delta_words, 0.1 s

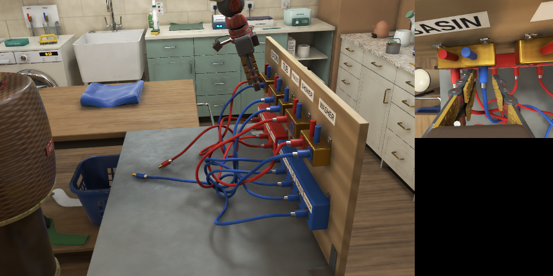R 146 397 1232, 30 94 16, 6 15 -99, 31. Base. Camera 664, -2 44 90, 100 4 0

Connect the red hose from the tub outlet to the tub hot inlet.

R left 1 up 4 tipaway 0 B500500500
